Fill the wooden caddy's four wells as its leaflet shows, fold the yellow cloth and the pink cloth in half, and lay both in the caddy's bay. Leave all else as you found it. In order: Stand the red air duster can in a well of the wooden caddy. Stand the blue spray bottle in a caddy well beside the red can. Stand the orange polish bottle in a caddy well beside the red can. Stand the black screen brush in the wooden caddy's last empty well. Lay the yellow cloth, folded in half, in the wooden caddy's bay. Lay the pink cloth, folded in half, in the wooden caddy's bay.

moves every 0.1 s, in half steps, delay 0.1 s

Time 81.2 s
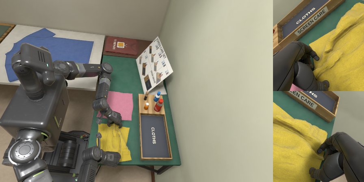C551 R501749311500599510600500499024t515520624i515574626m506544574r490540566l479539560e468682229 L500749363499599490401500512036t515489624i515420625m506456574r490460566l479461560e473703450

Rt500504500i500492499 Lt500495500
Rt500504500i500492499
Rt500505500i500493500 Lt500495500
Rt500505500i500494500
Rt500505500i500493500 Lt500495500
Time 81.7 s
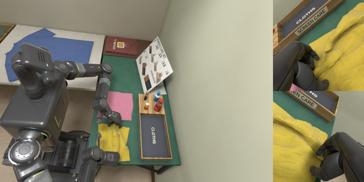C551 R501749311500599510600500499015t515525625i515567626m506544574r490540566l479539560e468682229 L500749363499599490401500512035t515488624i515418625m506456574r490460566l479461560e473703450

Rt500505500i501491499
Rt500505500i501491499
Rt500506500i501496499
Rt500507499 Lt500496500i500504500
Rt500507499 Lt500489499i501511499m500500498r500500498l500499498
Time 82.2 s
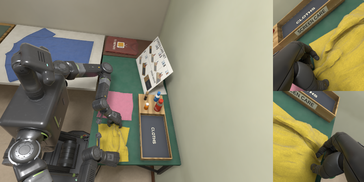C551 R501749311500599510600500499006t515530625i516560626m506544574r490540566l479539560e468682229 L500749363499599490401500512035t515487624i515418625m506456574r490460566l479461560e473703450

Rt500507499 Lt501482498i502518498m500500497r500500497l501500497
Rt500507499 Lt501479497i502519497m500500497l501499497
Rt500506498i500496499 Lt501480496i501515497m500500497r500500497l501499497
Rt501511496i501489496m500500498r500500498l500500498 Lt501484497i501511498m500500497r500500497
Rt502517494i503483494m500500497r500500497 Lt500489498i500508499m500500497l500500498
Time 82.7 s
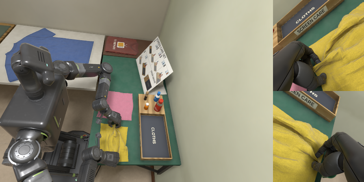C551 R501749311500599510600500499000t515536624i516558625m506544574r490540566l479539560e468682229 L500749363498599490401500512003t516467621i517440622m506456570r490460562l479460556e473704450

Rt502515494i503485494m500500497l501500497 Lt500493499i500506499m500500497r500500497l500500498
Rm500500497r500500497 Lt500493499i500506499m500500497l500500498
Rm500500497r500500497l501501497 Lt501493498i501508498m500500497r500499497l500499498
Rm500500497 L499498502t500492498m500500497l500499498
R499496502m500500497r500500497l500500498 L499496502500498500500t501491497i502510497
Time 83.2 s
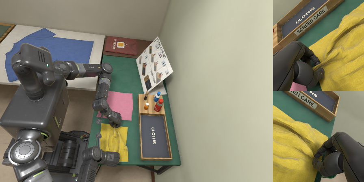C551 R501749311500599510600500499000t516540623i517555624m506544569r490540561l479540555e468682229 L500749363499599490401500512000t516460621i517445623m506456565r491459558l479459553e473704450

R499494502m500500497l500500498 L499494502500494500500t501490497m500499498r499499499l500499499
R499492502500498500500m500500497r500501497l500500498 L497492501500492500500i502511496l500499499
R500492500m500500497l500501498 L498492499500492500500t500489497i501511496r499499499
R500490500500498500500m500500497r500501498l500501498 L498492499500492500500t500489496r500499499
R499490502500498500500m500501498r500501498 L498492499500492500500i501512496
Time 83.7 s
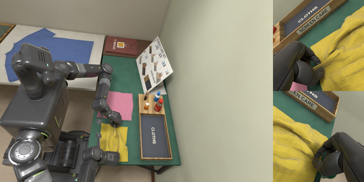C551 R501748311500599510600500500000t516540623i518555624m506544565r490541558l479540552e468682229 L500748363499600490400500507000t516460622i517445623m506455563r490458556l478458551e474704449

R499492502l500501499 L499492502500494500500t501488495r500499499
R499492502500498500500m500501499r499501499 L499490502500494500500t501488496i502513495
R499490502r499502499 L499490502500492500500
R499484502500498500500 L498484499500492500500t501487495
R498466499 L499468502t501486495i502513495
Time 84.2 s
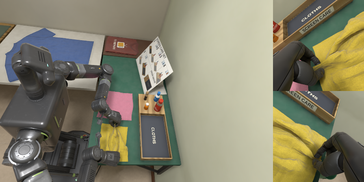C551 R501746311499599510600500501000t516540623i518555624m506545563r490543556l478542551e468680228 L500746363500599490400500500000t516460623i516445624m506455563r490457556l478458551e475705447

R498448499 L499448502
R497432501 L499432502
R499426502 L497424501i502514494e527464491
R500422500 L499422502500498500500e527460491
R500426500 L499426502i503514494e525462490
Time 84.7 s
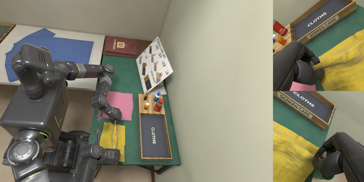C551 R501732311500599510600500502000t516540623i518555624m506545563r490543556l478542551e467673227 L500732363500599490400500499000t516460623i516445624m506455563r490457556l478458551e480698445

R502438501 L499438502500500500500e518468490
R502456501 L497456501e516466496
R502474501 L499474502e510472499
hold
hold
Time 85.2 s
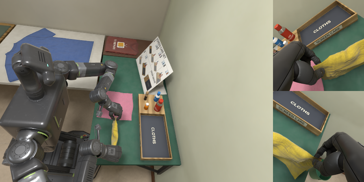C551 R502721311499599510600501502000t516540623i518555624m506545563r490543556l478542551e467668226 L500721363500600490400500499000t517460623i518445624m506455563r490457556l478458551e483691444

hold
hold
R497498501
hold
hold
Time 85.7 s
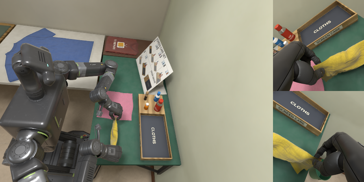C551 R502721310499599510600501502000t516540623i518555624m506545563r490543556l478542551e467668226 L500721363500600490400500498000t517460623i518445624m506455563r490457556l478458551e483691444

hold
hold
hold
hold
hold
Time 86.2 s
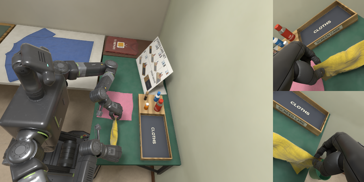C551 R502721310499599510600501502000t516540623i518555624m506545563r490543556l478542551e467668226 L500721363500600490400500499000t517460623i518445624m506455563r490457556l478458551e483691444

hold
hold
hold
R511496509 L515496507
R527492517 L533492515
R552486527 L556488527
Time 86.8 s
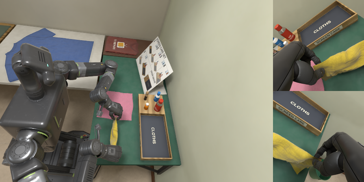C551 R503720311499599510600501502000t516540623i518555624m506545563r490543556l478542551e469667228 L502720364500600490400500499000t517460623i518445624m506455563r490457556l478458551e483691446

R569484533e539486533 L571486534
R579486536e543486540 L582486534
R581490533 L586488532
R580494526 L583494525
R580496518 L582498519e501490503
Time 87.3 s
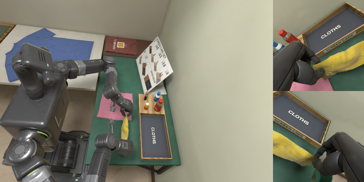C551 R521718319499599510600501502000t516540623i518555624m506545563r490543556l478542551e478665237 L521718371499600490400499499000t517460623i518445624m506455563r490457556l478458551e480687451

R578502510 L577504512e506492494
R577506507 L576508506e510496487
R575510504 L575508504e514500481
R573510503 L576510502e515502476
R573510500 L574510501e516502474
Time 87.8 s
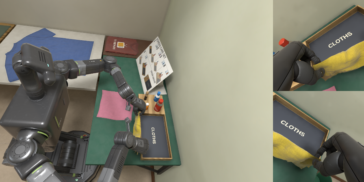C551 R540720321499599510600501502000t516540623i518555624m506545563r490543556l478542551e484666243 L540720373499600490400499499000t517460623i518445624m506455563r490457556l478458551e483686448

R573510503 L572512502e517502473
R572516502 L570514501e518502471
R569518502 L569516502500500500500
R566522503500500500500 L566522503
R562526503501500503500 L562528503499500502500
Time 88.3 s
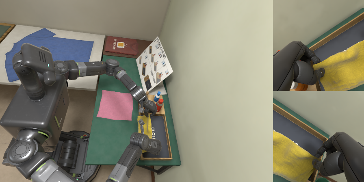C551 R559724321499599510600501502000t516540623i518555624m506545563r490543556l478542551e489669252 L558724373499599490400498499000t517460623i518445624m506455563r490457556l478458551e487687440

R557532502500500504500 L556534501500500504500
R554534500500500504500 L553536502499500506500
R548540501500500504500 L548540501499500506500
R544542501500500507500 L544542501501500505500
R541542502500498507500 L542542500501500505500
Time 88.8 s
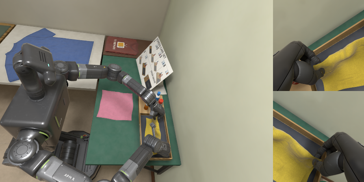C551 R572733321494599510600506502000t516540623i518555624m506545563r490543556l478542551e494674262 L572733374494599489400493499000t517460623i518445624m506455563r490457556l478458551e491689430

R541540502500498507500 L542540500500502507500
R537536501500500504500 L537536501
R528530501500500504500 L528528501500500504500
R514516499 L513516501
hold
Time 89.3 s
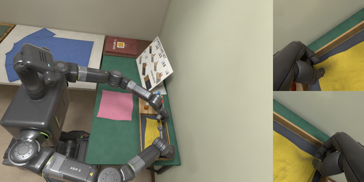C551 R581742322488599510599512503000t516540623i518555624m506545563r490543556l478542551e497679273 L581743374488599490401488500000t517460623i518445624m506455563r490457556l478458551e494690418

R497496501
hold
hold
hold
L498496499i501514494
R497496501t500507497i500492497m500500502r500499502l500500501 L498494499t500492497i500508497m500500502r500501502l500501501
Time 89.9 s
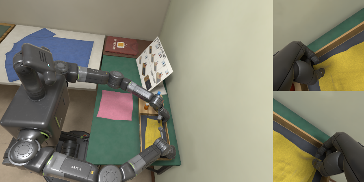C551 R581743321488599510599512503000t516540623i518555624m506545563r490543556l478542551e497679273 L581743374488599490401488500000t516460623i518445624m506455563r490457556l478458551e494690418

R497494501t499497500i499503500m500498506r500499503l500499503 Lt499503500i499498500m500501503r500502506l501502505
Rt499489501i498510501m500497508r500498508l501498507 Lt499511501i498490501m500502508r500503507l501503506
Rt499488502i498511502m500499508r500499505l501498504 Lt499512501i498489501m500501509r500501507l501502506
R498496499 L497494501l500501504
R500482500499500497500t500496501m500501503r500500502l500500502 L499480502499500497500t500504501r500499503l500500502
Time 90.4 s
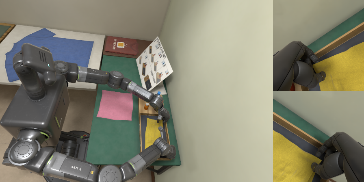C551 R581742322488599510599512503010t515529624i515565626m506543572r490541562l478539557e497679273 L581742373488599490401488500010t515471624i515435625m507457573r490460564l479461558e494689418

R500462500500502496500m500500502 L499462502500500493500i500499500m500500502r500500502l500500502
R493442500501502491500r500500502 L490442501501500491500e498478529
R476434497499502490500t500501500r500500502l501500501 L472432499501500491500i500501500
R439446496499500490500 L437444499500500493500
R404464496r500499501 L402464499499498495500
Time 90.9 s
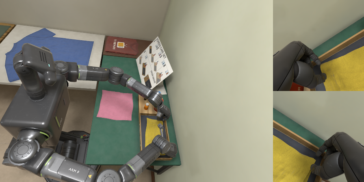C551 R578730321495599510600505502011t515528625i515566626m507543574r490541565l479539559e495672265 L577730373495599490400495499011t515472625i515434625m507457574r490460566l479461560e492686428

R383480496502500497500r500499501l500500501 L383480499500498496500
R379482499501500498500 L380482497e463508571
R377486498499500497500 L377486498501500498500e466504564
R379486499 L379486499e466504556
R378486500501500498500 L378488500498500499500e467506550
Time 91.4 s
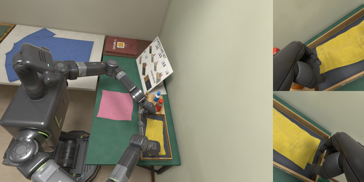C551 R549726321498600510600501502011t515529625i515566626m507543574r490540566l478539560e486669246 L548726373499600490400498498011t515472625i515435625m507457574r490460566l479461560e483688446

R381484507501500498500 L381486507499500497500e466502547
R386488526 L387488527
R397490550500502500500 L399488551500502500500
R413494578 L416494580
R429498597499502502500 L432498599501504503500
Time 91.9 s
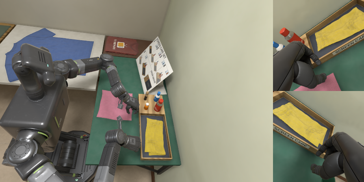C551 R523724329500599511600500501011t515529625i515566626m507543574r490540566l478539560e485669246 L523723382501599490400501499011t515472625i515435625m507457574r490460566l479461560e471688461

R440500606499502502500 L447500610
R446500608 L453500612
R447498606500502500500 L452500609500502500500
R448498604 L452498606500504500500
R446498603500502500500 L452498609
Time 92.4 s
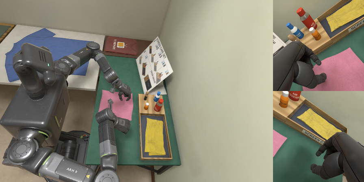C551 R510724356500599510600500499011t515529625i515566626m507543574r490540566l478539560e498670273 L511724409500599490400500501011t515472625i515435625m507457574r490460566l479461560e442680481

R449498603500504500500 L453498607500502500500
R452498597 L457498601500502500500
R456500588 L461498591
R465500565 L469498570500502500500
R476500544 L478498548
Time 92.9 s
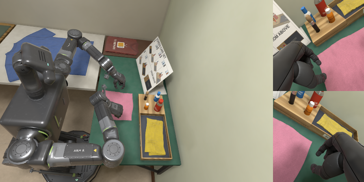C551 R499724379500600510600500497011t515529625i515566626m507543574r490540566l478539560e500671299 L501724433500599490400500503011t515472625i515435625m507457574r490460566l479461560e414666486

R487498520 L491498523
R496498507
hold
R501498498500502500500 L499498497
hold
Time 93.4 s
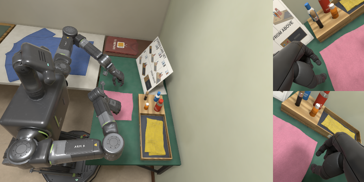C551 R498724382500600510600500497011t515529625i515566626m507543574r490540566l478539560e499671303 L500724436500599490400500503011t515472625i515435625m507457574r490460566l479461560e411663486

hold
hold
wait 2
R501500494 L500498496
L501500494
hold
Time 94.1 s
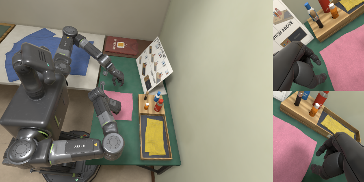C551 R498724381500600510600500496011t515529625i515566626m507543574r490540566l478539560e499671303 L500724436500599490400500503011t515472625i515435625m507457574r490460566l479461560e411664486

L499498497
hold
hold
R501514498t500495500i500504500 L499512497t500505500i500494500
R501530498t500490500i500509500 L499530497t500511500i500489500
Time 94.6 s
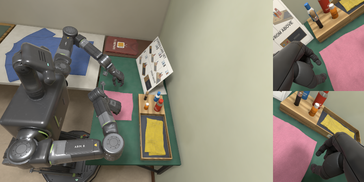C551 R498725381500600510600500496012t515528625i515567626m507543574r490540566l478539560e499672303 L500725436500599490400500503013t515473625i515434625m507457574r490460566l479461560e411664486

R500544500t500485500i500514500e497540501 L499544497t500516500i500484500
R500546500t500483500i500517500e494558499 L500548500t500518500i500483500
R498550499t500484500i500515500e490570496 L498550499t500515500i500486500
R499550497i500510499e489568495 L499550497
R499552497e488556497 L499550497
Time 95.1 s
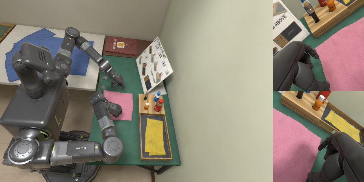C551 R498737381500600510600500496045t515506625i515588626m506543574r490540566l478539560e497685302 L500737436500599490400500503046t515495625i515411625m507457574r490460566l479461560e414666486

R501552498e488552497 L499550497
R500548500e486552496 L498546499
R498542499e486546496 L498542499
R498530499 L501530498
R499520497 L501518498
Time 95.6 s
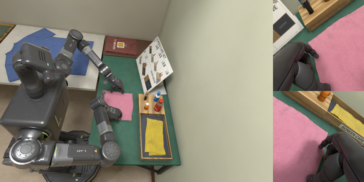C551 R498748381500600509600500496048t515504625i515590625m506543574r490540566l478539560e494696301 L500748436500599490400500503048t515497625i515411625m507457574r490460566l479461560e418669486

hold
L498502499
Lt500498500i500504500m500500499l500500499
Lt500494500i500508500m500500497r500500498l500500498
Lt500492500i500511500r500500497l501500497
R500500500t500503499i500493500 L499500497t501486500i501515500m500500497
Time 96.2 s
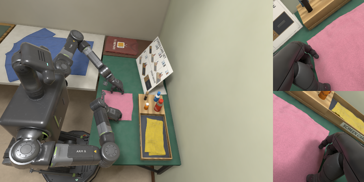C551 R498749381500600510600500496047t515504625i515590625m506543574r490540566l478539560e494696301 L500749436500599490400500503045t515495625i515415625m507457572r490460564l479461558e418670486

Rt500503500e496512502 Lt501480499i501519499m500500497r500500497l501499497
R499500502t500504500i500494500 Lt501480498i501518498m500500497r500500497
R500500500t500506500i500494500 Lt501479497i501517497m500500497l501500498
Rt500505500i500494500 Lt501480496i501513496m500500497r500500497l500500498
Ri500494500 Lt501485497i501511497m500500497l500500498
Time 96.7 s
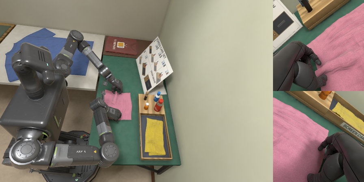C551 R498749382500600510600500496041t514507624i515582625m506543574r490540566l478539560e494698301 L500749436500599490400500503007t516471622i517440623m507457567r490460560l479461555e418670486

Rt501505500 Lt501489498i501509498m500500497r500499497l500500498
Ri501495500 Lt499508503i498493504m499500508r500500507l500501506
Rt501505500i501495500 Lt498507504i498492505
Rt500505500i500495500 Lt499504503i499495503
Rt500505500i500495500 Lt499498501i500501501
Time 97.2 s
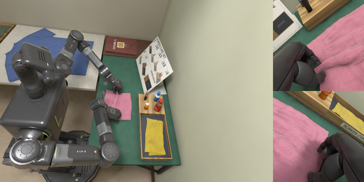C551 R498749382500600510600500496035t515510624i515578625m506543574r490540566l478539560e494698301 L500749435500599490400500503004t516468624i516440625m506457574r490460566l479461559e418670486

R501498498t500505500 L501498498t499496500i500503500
Rt500505500i500495500 Lt499495500
Rt500505500i500495500 Li500504500
Rt500505500i500495500 Lt500495500i500504500
Rt500505500i500495500 Lt500494500
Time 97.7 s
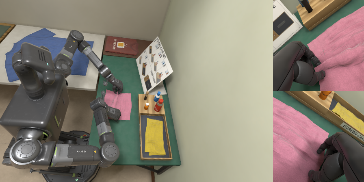C551 R498749382500600510600500496027t515515624i515572625m506543574r490540566l478539560e494698301 L500748435500599490400500503000t515464625i516444625m506457574r490460566l479461560e418670486

Rt500505500i500495500 Lt500494500i500505500
Rt500505500i500495500 Lt500496499
Rt500505500i500495500 Lt500498499i501506499
Rt500505500i500494500 Lt501494498i501504499
Rt500505500i500494500 Lt501486496i502510496m500500499r500500498l500499499
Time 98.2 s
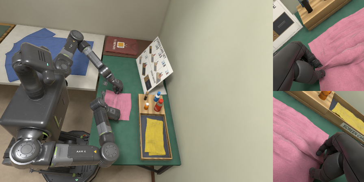C551 R498749382500600510600500496019t515520624i515566626m507543574r490540566l478539560e494698301 L500748435500599490400500503000t515464625i517448626m506457574r490460566l479461560e418670486

Rt500505500i501494500 Lt502479493i503516493m501500497r500500497l501500497
Rt500506500i501493500 Lt502476491i503521491
Rt500506500i501493500 Lm500500497r500500497l501500497
Rt500506500i501493500 Lm500500497r500500497l501500497
Rt500506500i501492499 Lm500500497
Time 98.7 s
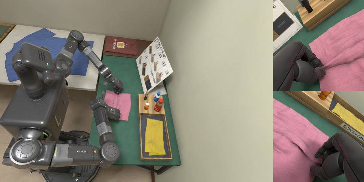C551 R498749382500600510600500496009t515526625i516559627m507543574r490540566l478539560e494697301 L500748435500599490400500503000t516462625i519447626m506457570r491460562l479461556e418670486

Rt500507499i501491498 Lm500500497r500500497l500500498
R498500499t500507499i501491498 Lm500500497l500500498
Rt500507500 Lm500500497r500500497
R498498499 Lm500500497l500499498
Rt500506500i501496499 Lm500500497r499499498
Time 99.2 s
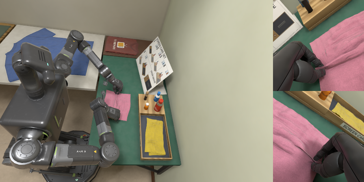C551 R498749382500600510600500496000t515533625i517550625m506543574r490540566l478539560e494698301 L500748435500599490400500503000t516462625i519447626m506457565r491460558l479461553e418670486

Rt500509499 Lm500499498
Rt500509499 Ll500499499
Rt500508498i500496499 Lm500499499r500499499
Rt501515495i502488495m500500498r500500498l501500498 Lm500499499l500499499
Rt502521492i503481492m500500497r500500497 Lr500498499l500499499
Rt502523491i504479490m500500497l501500497
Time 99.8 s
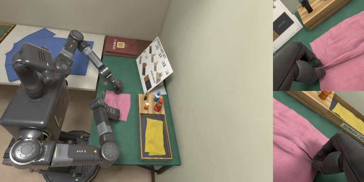C551 R498749382500600510600500496000t515536625i517551625m506543573r490540565l479539559e494698301 L500748435500599490400500503000t516462625i519447626m506455563r490459557l478459551e418670486

Rm500500497r500500497
R499498497m500500497r500500497l501500498 L498498499
R499492497m500500497r500500497l500500498 L498494499
R499488497m500500497r500500497l500500498 L499488497
R501484498m500500497l500500498 L499484497
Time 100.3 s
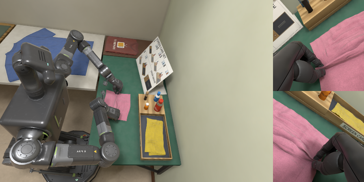C551 R498748382500600510600500496000t515536625i517550625m507543568r490540561l479540555e494697301 L500748435500599490400500503000t516462625i519447626m506455563r490458556l478458551e418669486

R498484499m500500497r500501497l500501498 L499482497
R498484499m500500497l500501498 L500484500
R498488499r500501498l500501498 L501486498
Rm500501498r500501498l500501498
hold
